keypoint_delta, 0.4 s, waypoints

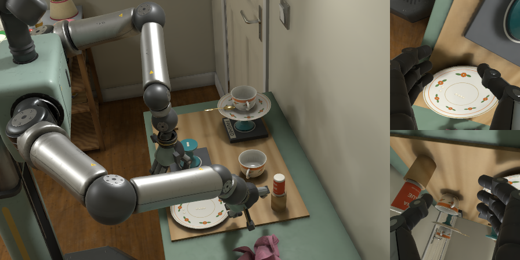R 72 1060 1038, 22 78 59, -93 35 -12, 65, tips 0 -42 145, 23 41 147, 0 40 147, -23 41 147. L -155 1087 1179, 1 100 0, 84 0 54, 66, tips 0 42 145, 23 -41 147, 0 -41 146, -23 -41 146. Base. Camera 1153, -5 61 79, 100 8 0

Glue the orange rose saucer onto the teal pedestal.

R493494517457541485468529416t500499500i500500500m500500500r500500500 L500500500496500498504500503t500500500i500499500m500500500r500500500 B500500500
